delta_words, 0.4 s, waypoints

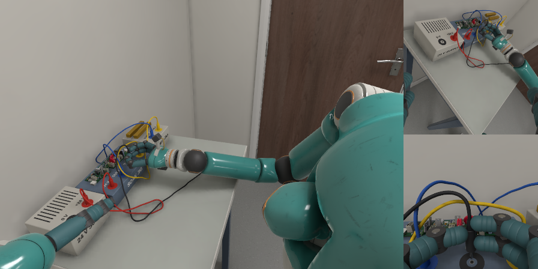R -257 480 695, -95 6 30, 30 0 95, 4, tips 0 -12 130, 12 8 131, -12 10 131. L -201 295 224, -9 59 80, 81 -43 41, 126, tips 0 75 145, 12 -74 147, -12 -74 147. Base. Camera 574, -2 51 86, 100 3 0

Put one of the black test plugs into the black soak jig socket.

R down 9 tipaway 0 close 4t500522481i500482486m500480486 L up 1 tipaway 0 B499500500
